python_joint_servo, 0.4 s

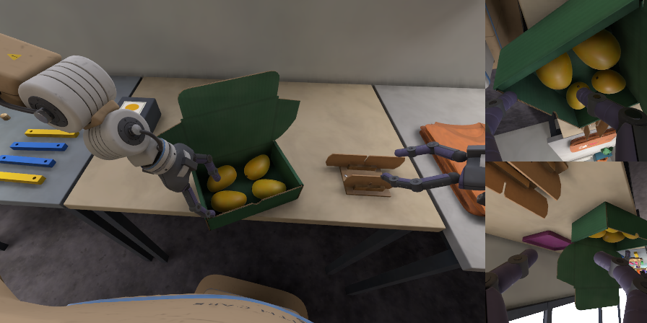R joints -43 116 25 120 -10 15 -6, 421 -234 175, 37 70 -62, -88 47 0, 63, tips 0 -40 146, 0 40 147. L joints 111 43 -119 138 -42 -18 0, 331 136 101, 26 -45 -86, 97 13 23, 67, tips 0 20 146, 0 -64 145. Torso joints 444. Base. Head 13 52. Camera 98 15 526, 59 14 -79, 22 -97 0
right.servo_j([-0.754, 2.029, 0.444, 2.092, -0.168, 0.262, -0.101])
right.gripper.move(0.063)
right.move_thumb(0.000, -0.040, 0.146)
right.move_index(0.000, 0.040, 0.147)
left.servo_j([1.929, 0.753, -2.075, 2.413, -0.727, -0.317, 0.004])
left.gripper.move(0.067)
left.move_thumb(0.000, 0.020, 0.146)
left.move_index(0.000, -0.064, 0.145)
torso.move(0.444)
base.move(0.000, 0.000, 0.000)
head.move(0.225, 0.916)

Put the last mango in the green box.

right.servo_j([-0.753, 2.031, 0.445, 2.096, -0.168, 0.257, -0.099])
right.gripper.move(0.064)
right.move_thumb(0.000, -0.041, 0.146)
right.move_index(0.000, 0.040, 0.146)
left.servo_j([1.927, 0.757, -2.076, 2.414, -0.726, -0.319, -0.001])
left.gripper.move(0.061)
left.move_thumb(0.000, 0.019, 0.146)
left.move_index(0.000, -0.057, 0.148)
base.move(-0.008, -0.058, 0.154)
